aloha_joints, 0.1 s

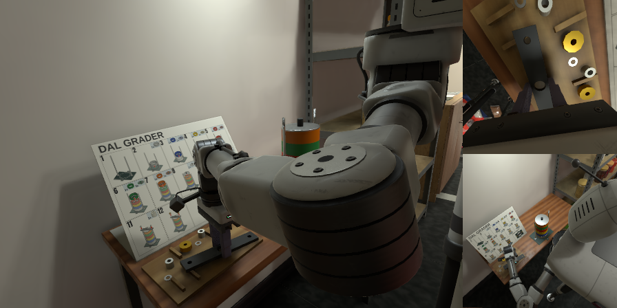R joints -97 84 104 130 -76 -84 73, 541 185 25, 0 1 -100, 95 -31 -1, 33. Torso joints 625. Base. Camera 175 540 407, 63 -72 -30, -77 -63 -9
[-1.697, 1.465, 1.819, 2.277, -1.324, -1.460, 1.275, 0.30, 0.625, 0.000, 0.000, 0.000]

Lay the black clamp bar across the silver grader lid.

[-1.697, 1.469, 1.811, 2.278, -1.331, -1.464, 1.275, 0.21, 0.625, 0.000, 0.000, 0.000]
